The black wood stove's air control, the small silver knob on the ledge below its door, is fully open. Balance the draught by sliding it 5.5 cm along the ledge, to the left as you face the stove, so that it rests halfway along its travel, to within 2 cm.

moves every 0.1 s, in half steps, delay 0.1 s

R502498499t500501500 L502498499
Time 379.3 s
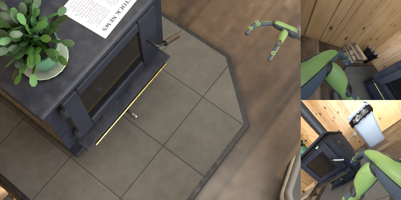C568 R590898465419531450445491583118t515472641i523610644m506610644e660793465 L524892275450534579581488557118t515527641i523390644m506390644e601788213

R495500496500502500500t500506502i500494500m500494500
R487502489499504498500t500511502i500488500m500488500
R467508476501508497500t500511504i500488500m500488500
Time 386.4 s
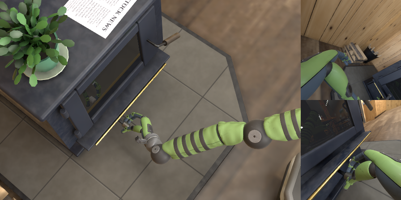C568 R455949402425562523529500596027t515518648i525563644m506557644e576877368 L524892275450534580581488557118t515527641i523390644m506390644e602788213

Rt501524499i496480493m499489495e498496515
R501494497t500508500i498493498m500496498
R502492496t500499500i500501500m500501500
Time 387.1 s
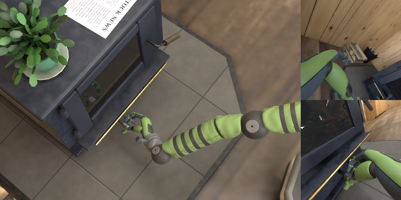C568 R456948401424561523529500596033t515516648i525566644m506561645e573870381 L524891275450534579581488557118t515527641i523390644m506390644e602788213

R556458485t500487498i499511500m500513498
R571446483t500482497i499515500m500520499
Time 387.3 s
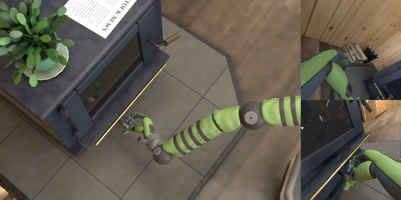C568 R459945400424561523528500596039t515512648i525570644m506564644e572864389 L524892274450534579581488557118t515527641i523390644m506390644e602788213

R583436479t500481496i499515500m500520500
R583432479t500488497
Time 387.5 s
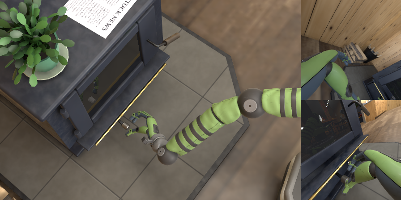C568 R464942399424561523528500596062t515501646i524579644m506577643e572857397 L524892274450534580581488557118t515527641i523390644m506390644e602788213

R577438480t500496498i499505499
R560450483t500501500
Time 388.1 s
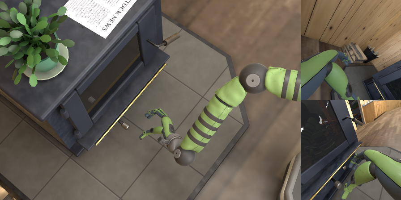C568 R477931395424561522528500596077t515495644i523587643m506586644e573846407 L524892275450534580581488557118t515527641i523390644m506390644e602788213

hold
hold
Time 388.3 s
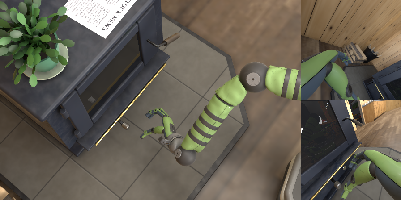C568 R477931395424562522528500596076t516495644i523587643m506586644e573846407 L524892275450534580581488557118t515527641i523390644m506390644e602788213

hold
hold
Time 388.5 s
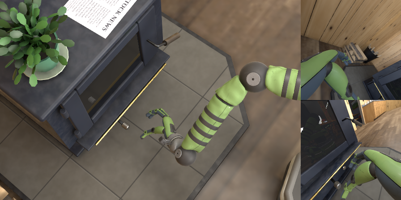C568 R478931395425562523528500596076t516495644i523587643m506586644e573846407 L524892275450534579581488557118t515527641i523390644m506390644e602788213

hold
hold
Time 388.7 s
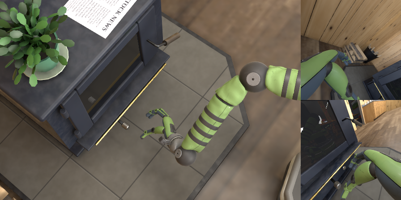C568 R478931395425562523528500596076t516495644i523587643m506586644e573846407 L524892275450534579581488557118t515527641i523390644m506390644e602788213

hold
hold
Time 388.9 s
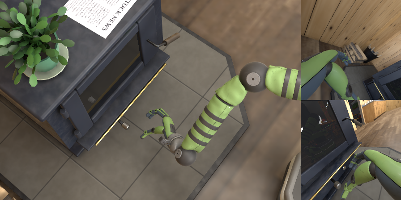C568 R478931395425562522528500596076t516495644i523587643m506586644e573846407 L524892275450534579581488557118t515527641i523390644m506390644e602788213

hold
hold
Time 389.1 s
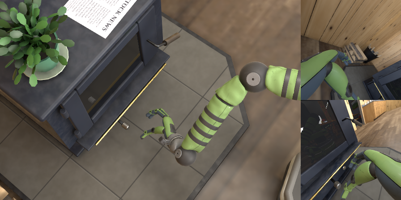C568 R478931395425562522528500596076t516495644i523587643m506586644e573846407 L524892275450534579581488557118t515527641i523390644m506390644e602788213

done
